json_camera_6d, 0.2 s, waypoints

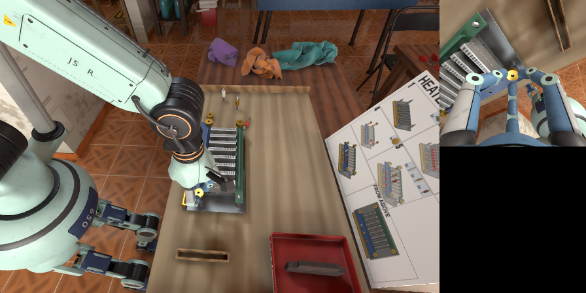R -52 105 521, 4 64 77, -92 32 -22, 22, tips 0 -19 147, 16 10 146, -17 9 146. Base. Camera 566, -3 -63 -77
{"arm": {"position": [-0.052, 0.105, 0.521], "rotation": [0.385, 0.702, -0.599, -0.922, 0.320, -0.218], "gripper": 0.022, "thumb": [0.000, -0.019, 0.147], "index": [0.016, 0.010, 0.146], "middle": [-0.017, 0.009, 0.146]}, "base": [0.000, 0.000, 0.000]}

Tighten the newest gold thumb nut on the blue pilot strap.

{"arm": {"position": [-0.052, 0.104, 0.519], "rotation": [0.779, 0.464, -0.423, -0.626, 0.615, -0.479], "gripper": 0.025, "thumb": [0.000, -0.021, 0.147], "index": [0.018, 0.011, 0.146], "middle": [-0.017, 0.010, 0.146]}, "base": [0.000, 0.000, 0.000]}
